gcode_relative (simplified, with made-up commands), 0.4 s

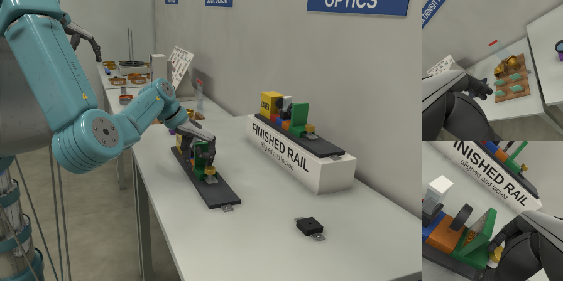R 395 -356 58, 0 0 -100, 75 -67 0, 20, tips 14 21 124, 17 69 125, 6 44 70. L 453 252 261, 0 0 -100, -100 0 0, 96, tips 15 12 123, 21 -106 124, 4 -106 125. Base. Camera -260 -945 466, 71 60 -36, 65 -76 1

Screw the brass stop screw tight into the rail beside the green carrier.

T1 G91 G1 X-2.5 Y-13.6 Z0.1 A0.0 B0.0 C0.0 S23.0
T1 M100 (index) -0.5 2.3 -0.7
T1 M100 (middle) 0.0 -1.2 0.7
